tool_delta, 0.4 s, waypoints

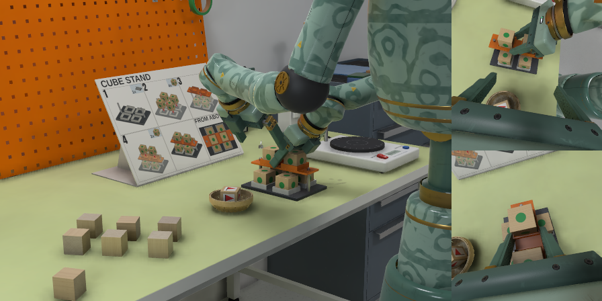R 134 450 1636, -48 76 44, 67 0 74, 49. L 75 366 1503, 42 79 45, 73 -1 -68, 110. Base. Camera 523, 0 25 97, 100 2 0

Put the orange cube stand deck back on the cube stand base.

R495500506501501500517 L500500500500500500500 B500500500
